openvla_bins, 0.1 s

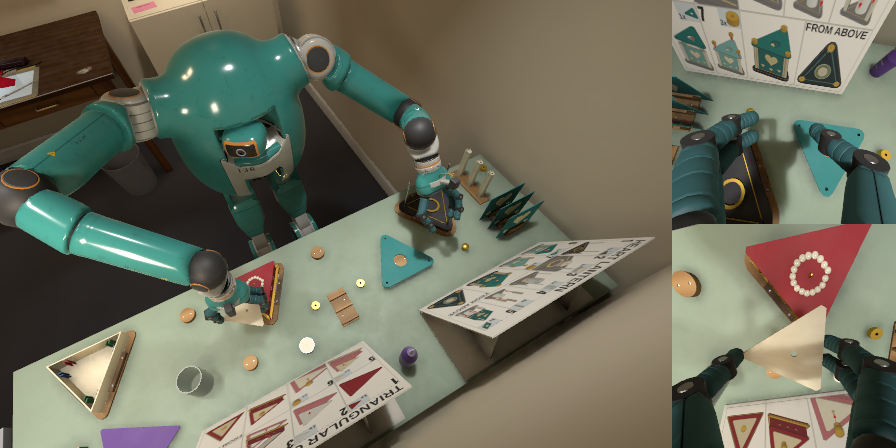R -224 208 801, 4 53 85, 94 -31 16, 85, tips 0 -53 145, 12 49 147, -12 48 147. L 272 -9 856, 36 84 41, -83 49 -27, 56, tips 0 37 146, 12 -36 147, -12 -36 147. Base. Camera 886, -5 -53 -85

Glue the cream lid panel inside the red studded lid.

128 120 134 129 134 139 142 128 128 128 128 128 128 128 128 128 128 128 128 128 128 128 114 128 128 128 128 128 128 128 128 128 128 128 128
